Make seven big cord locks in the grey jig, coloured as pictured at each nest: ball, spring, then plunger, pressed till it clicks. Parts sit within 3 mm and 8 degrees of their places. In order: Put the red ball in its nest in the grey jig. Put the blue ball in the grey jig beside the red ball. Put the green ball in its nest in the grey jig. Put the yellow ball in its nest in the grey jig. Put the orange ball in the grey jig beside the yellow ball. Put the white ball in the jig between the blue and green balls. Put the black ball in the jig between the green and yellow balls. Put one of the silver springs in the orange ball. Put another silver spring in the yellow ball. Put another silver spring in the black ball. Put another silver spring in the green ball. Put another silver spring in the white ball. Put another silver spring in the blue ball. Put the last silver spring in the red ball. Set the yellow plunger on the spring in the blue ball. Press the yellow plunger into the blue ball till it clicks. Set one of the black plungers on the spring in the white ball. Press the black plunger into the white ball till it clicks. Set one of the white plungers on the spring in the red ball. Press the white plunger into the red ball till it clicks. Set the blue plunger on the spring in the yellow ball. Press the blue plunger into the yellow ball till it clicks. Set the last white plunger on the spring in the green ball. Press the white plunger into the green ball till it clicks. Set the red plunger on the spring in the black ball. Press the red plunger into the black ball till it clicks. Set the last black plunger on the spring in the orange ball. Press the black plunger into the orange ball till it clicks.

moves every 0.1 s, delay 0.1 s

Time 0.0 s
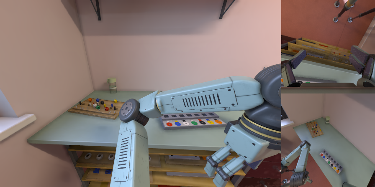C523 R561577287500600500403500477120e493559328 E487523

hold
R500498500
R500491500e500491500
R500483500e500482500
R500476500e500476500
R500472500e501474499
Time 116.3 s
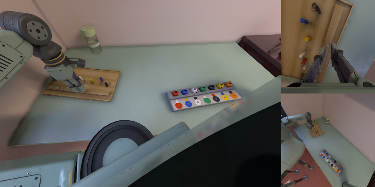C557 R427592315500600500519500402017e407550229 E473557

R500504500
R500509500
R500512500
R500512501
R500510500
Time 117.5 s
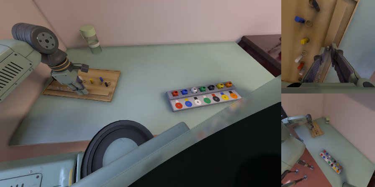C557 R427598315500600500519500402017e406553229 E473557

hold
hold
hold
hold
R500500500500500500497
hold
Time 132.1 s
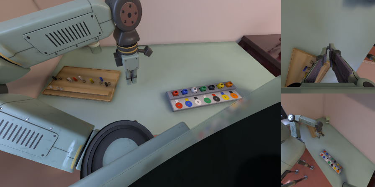C557 R491583318499600500531501405007e415537273 E473557

R556501499500502499500e532505559
R556500500500502499500e538500554
R556500499500503499500e543502551
R556500499e546500546
R556501499500502499500e551505545
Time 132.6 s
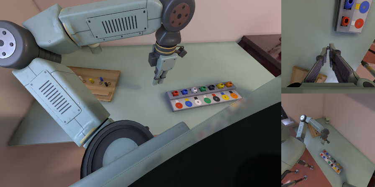C557 R521583318499600500527501404007e434537302 E473557

R556500500500502499500e552501537
R556500500500503499500e555504533
R557500500e557507530
R556502500500502499500e556504522
R556503499500502499500e554497514
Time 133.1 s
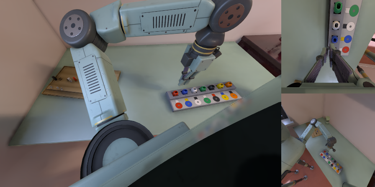C557 R550583317499600500523500403007e462539322 E473557

R552505499501503499500e550496509
R544507500
R531506501501502499500
R519504501
R508501501
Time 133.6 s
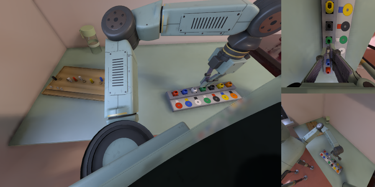C557 R574586317499600500520500402007e486538327 E473557

hold
R500500501
hold
R500501500
R500506501
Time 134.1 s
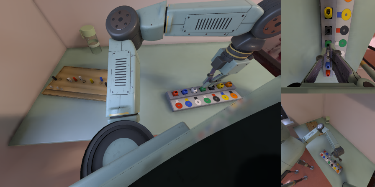C557 R577587317500600500519501402007e488538327 E473557

R500511501
R499513500
R499511500
R500508500
R500505500
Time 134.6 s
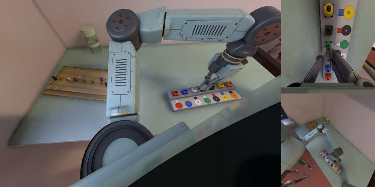C557 R577592317500600501519501402007e488540328 E473557

R500502500
hold
hold
R500501500499500500510
hold
hold
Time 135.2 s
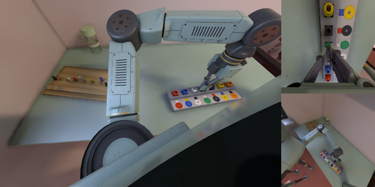C557 R577592317500600500519500402008e487540328 E473557

hold
R499498500
R499493500
R494488500501501500500
R486485500
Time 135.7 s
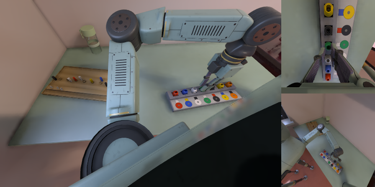C557 R576591317500600500519500402017e487540328 E473557

R473488500500502500500
R460494501
R451499501499502501500
R446500501499502501500
R444500501500503500500
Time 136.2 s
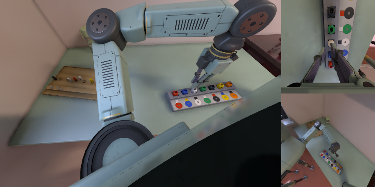C557 R561586317500600500516500401017e472539325 E473557

R442500501e445516484
R442501500500502501500
R444501501499502501500
R444500501499503501500e449510468
R442500501e448503458
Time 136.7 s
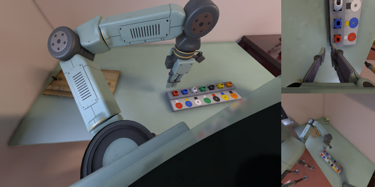C557 R531587318501600500512500401017e443547316 E473557

R442500501500502501500e450495448
R444500501500502501500e456501449
R442499501500502501500e461501445
R443500500499503501500e465499441
R443500500e471498440
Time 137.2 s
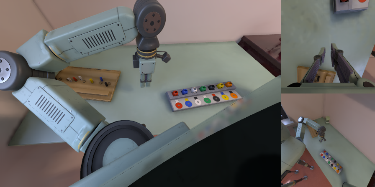C557 R501586318500600501508501400017e418549290 E473557

R443500501500502501500e477499440
R443499502500502501500e483496440
R443500501500502501500e489496443
R443500501500502501500e494494446
R443500501500502500500e496499454
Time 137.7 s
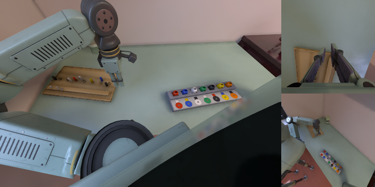C557 R471586318500600500504500400017e407548259 E473557

R443499501500503500500e500496458
R443500501e500501466
R443500502500502501500e502498471
R442500502500502501500e503496475
R443500501500502501500e502500482
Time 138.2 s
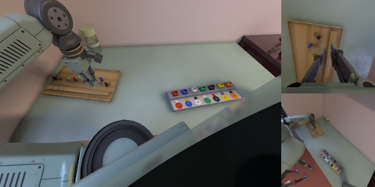C557 R442586318501600500500500400017e406548238 E473557

R443500501500502501500
R443502502500503501500e501501491
R443504502e503495492
R446506502501502501500e501499497
R451511502500502501500e498506501
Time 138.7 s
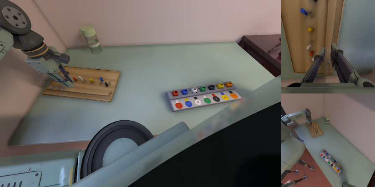C557 R412587318501600500496500400017e407548231 E473557

R461512502500502501500e497508503
R475510502
R487506502500501501500
hold
hold
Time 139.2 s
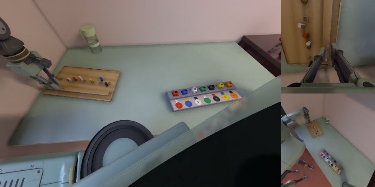C557 R394592319501600500493500400017e406551232 E473557

hold
hold
hold
R500504500
R500509500
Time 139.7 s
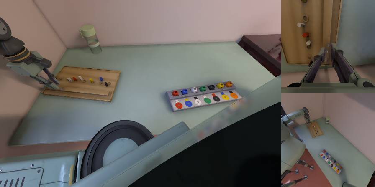C557 R394592319500600500493500400017e406551232 E473557

R500512500501500500500
R500513500
R500510500
R500507500
hold
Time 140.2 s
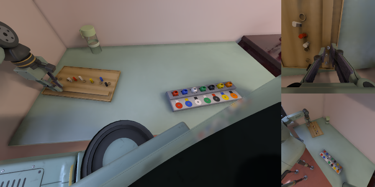C557 R394597319500600500493500400017e405554231 E473557

R500501500
hold
hold
R500500500500500500491
hold
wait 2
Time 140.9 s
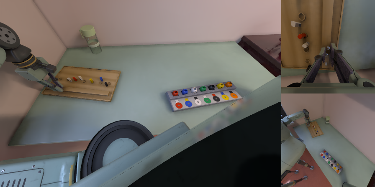C557 R394598319500600500493500400010e405554231 E473557

hold
R500500500500500500497
hold
hold
R500493500
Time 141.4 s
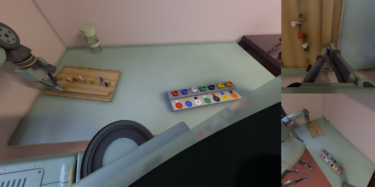C557 R394598319500600500493500400007e405554231 E473557

R500484500
R504474500
R509469500
R521472500500499500500
R534480499499498500500
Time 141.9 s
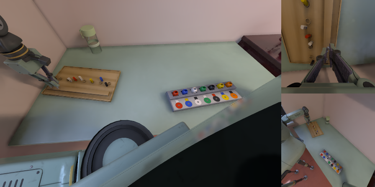C557 R397587319500600501493501400006e407550231 E473557

R546490499499497500500
R554496499500497500500
R559500498
R560500498500498499500
R559501499500497499500
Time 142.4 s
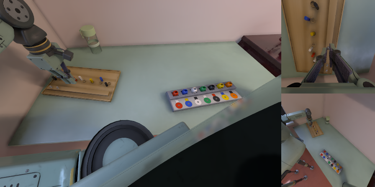C557 R423583318499600500497500400006e409543231 E473557

R559501499500497499500e505484510
R559500498500498499500e505485514
R560500498500498499500e500496524
R560501499500498499500e498500531
R561501499500497499500e497503539
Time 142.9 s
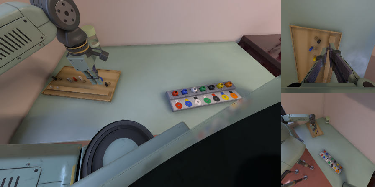C557 R457583317499600500502500400006e410537241 E473557

R560500498500497499500e499504546
R559500499500498499500e504500548
R559501499500498499500e509497551
R560500499500497499500e512502560
R560500499e517503563
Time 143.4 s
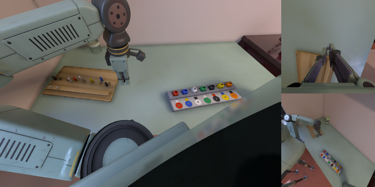C557 R484583317498600500507501400006e412536261 E473557

R561500499500498499500e525502565
R560501499500497499500e531501562
R560500499e538500560
R560500499500498499500e543501558
R559500499500497499500e548504554
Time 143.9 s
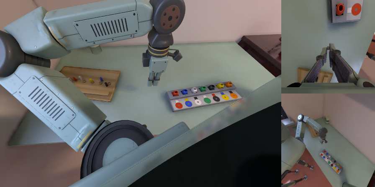C557 R515583316499600500511500401006e427536294 E473557

R559500499e552505549
R560501499500498499500e556508546
R561502499500498499500e558503537
R559503499500497499500e558505531
R553505499e553508525
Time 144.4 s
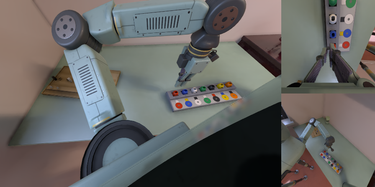C557 R546584315499600500515500401006e455538319 E473557

R546507499501498499500e545506517
R534507500501498499500
R521504501
R509502501500499499500
hold
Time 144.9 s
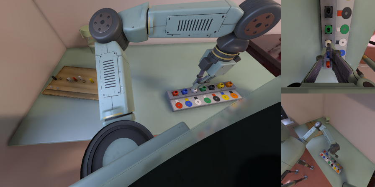C557 R565586315499600500518500402006e476539326 E473557

hold
hold
R500505500
R500510500
R500513500
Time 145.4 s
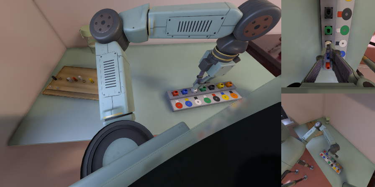C557 R565588315500600500519500402006e476539326 E473557

R500511500
R500508500
R500505501
hold
hold
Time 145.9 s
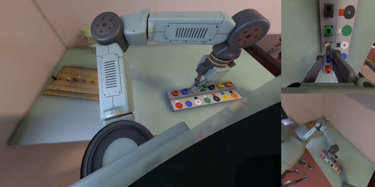C557 R565592315500600500519500402006e476541327 E473557

R500501500500500500510
hold
hold
hold
R499499500
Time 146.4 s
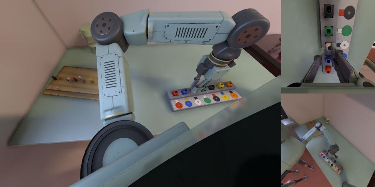C557 R565592315500600500519500402017e476541327 E473557

R499493500
R494487500
R485485500
R472489501
R459494502
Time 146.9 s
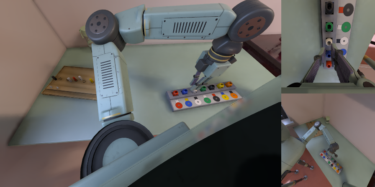C557 R559587315500600500519500402017e470540325 E473557

R448499502
R442500502
R441500502
R441500502
R441500502e446509464
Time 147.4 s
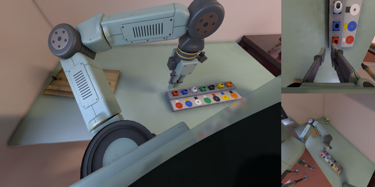C557 R533586316500600501519500402017e447545318 E473557

R440500502e446506456
R440500502e449500447
R440501502e453499441
R441500502e459498438
R442500502e467498437
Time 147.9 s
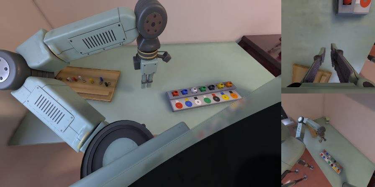C557 R502587317500600500519500402017e420548293 E473557

R441500502e474496436
R441500502e480497438
R442499503e487495441
R440500503e490501446
R440500502e495499450
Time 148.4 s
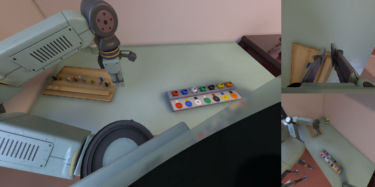C557 R471586318500600500519500402017e407548261 E473557

R440500502e497501457
R442499503e502494462
R441500503e502498469
R440500503e501502476
R441500503e503497480
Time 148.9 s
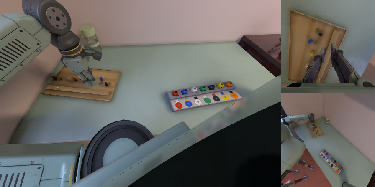C557 R440586319500600500519500402017e406547239 E473557

R441500503e503496484
R441500502e501501491
R441501503
R442504503
R444507503
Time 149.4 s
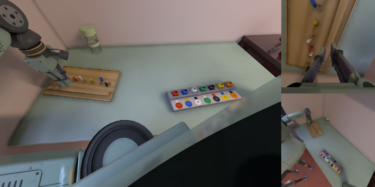C557 R410587319501600500519500402017e407549232 E473557

R449512503e501496502
R460512503e502492502
R474508502
R487505502
R494503501
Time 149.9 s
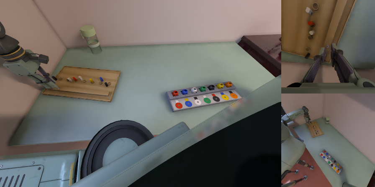C557 R389592320500600500519500402017e406549233 E473557

R499501501
hold
hold
hold
R501504500
R501509500
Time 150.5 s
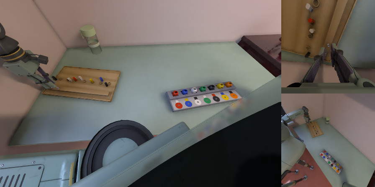C557 R388592320500600500519500402017e406550234 E473557

R500512500
R500512500
R500510500
R500507500
R500504500
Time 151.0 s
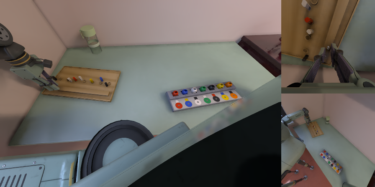C557 R388597320500600500519500402017e406552233 E473557

hold
hold
hold
R500500500500500500491
hold
hold
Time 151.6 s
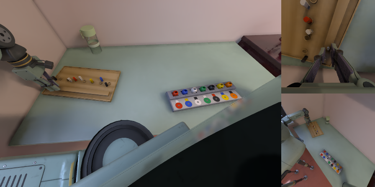C557 R388598320500600500519500402014e405553233 E473557

hold
hold
hold
R500500500500500500497
hold
hold
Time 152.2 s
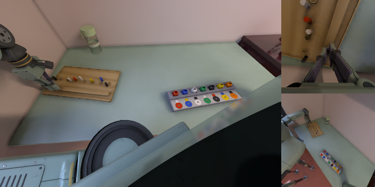C557 R388598320500600500519500402007e405553233 E473557

hold
hold
R500492500
R500484500
R504474500
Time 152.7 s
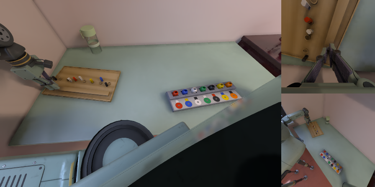C557 R388596320500600500519500402007e406552233 E473557

R510469500
R521473499
R532481498
R544491497
R553497497
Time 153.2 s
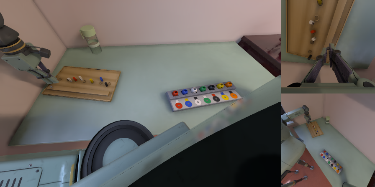C557 R399584320499600500519500402007e408545233 E473557

R556500498
R557500498
R558500497e505488501
R559500497e505487504
R558501497e503490509
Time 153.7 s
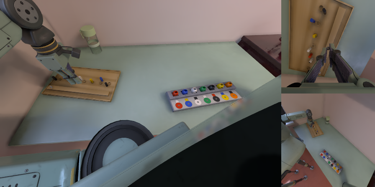C557 R428584318499600500519500402007e410540231 E473557

R558501498e497501517
R557501498e497502522
R558500497e500496524
R557500497e499498531
R557500497e500499537
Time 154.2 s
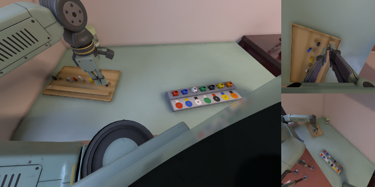C557 R460583317499600500519500402007e410537243 E473557

R558501498e501502545
R558500498e504502551
R558500498e508503556
R556500497e513502557
R558500497e518503561
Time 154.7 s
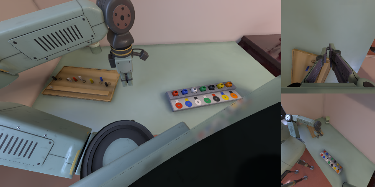C557 R487584316499600500519500402007e413537264 E473557

R558500498e526500561
R558500498e532501561
R558500497e538503560
R557500497e543503556
R558501498e548504553
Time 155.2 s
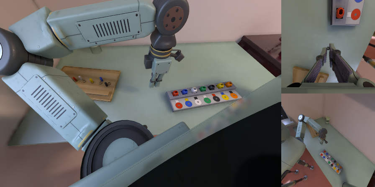C557 R517584314499600500519500402007e428537295 E473557

R557501498e551501545
R556503497e554506542
R550505498e549505532
R544507499e543507525
R532506499e532509519
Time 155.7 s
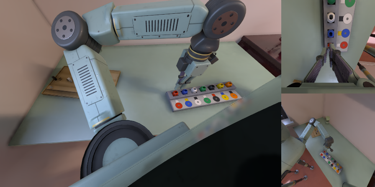C557 R545585313499600500519500402007e455538318 E473557

R520504500e520510513
R508502501e508507506
hold
R500500500
hold
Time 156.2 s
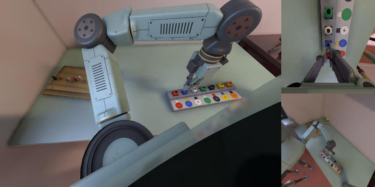C557 R553587313499600500519500402007e465541324 E473557

R500501500
R500505500
R500510500
R500512500
R500510500
R500507500
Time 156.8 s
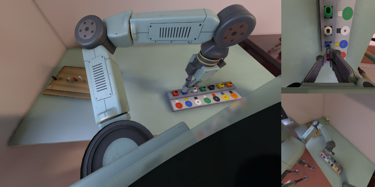C557 R553590312499600500519500402007e465542325 E473557

R500505500
R500503500
hold
hold
R500501500500500500510
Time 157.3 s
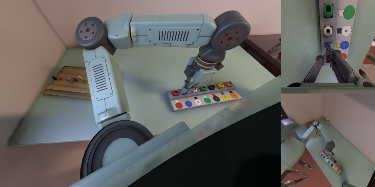C557 R553592312500600500519500402007e464543325 E473557

hold
hold
hold
R499498500
R499493500
